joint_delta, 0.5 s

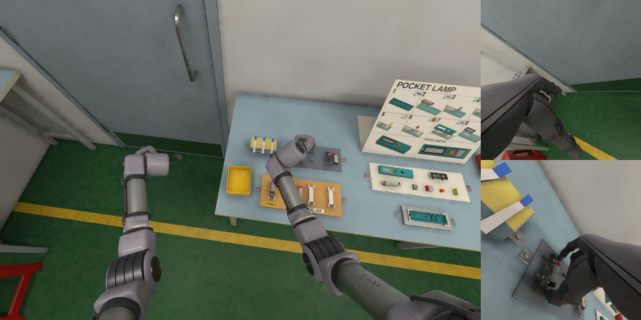R joints 15 0 68 -44 -63 38, 525 -381 843, -18 -36 -91, 84 -53 5, 39, tips 16 9 124, 24 83 125, 5 43 74, -11 40 66, -27 37 60. L joints 33 -1 52 150 50 -150, 663 219 833, 3 20 -98, -93 -34 -10, 96, tips 15 12 123, 26 -105 124, 5 -106 125, -16 -106 122, -40 -102 103. Torso joints 554. Base. Camera 218 -17 1644, 40 -12 -91, -29 -96 0

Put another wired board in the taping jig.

R503496489484499503493t499505500i500496500m500500500r500500500l500500500 L500500500501500500500 B500500500
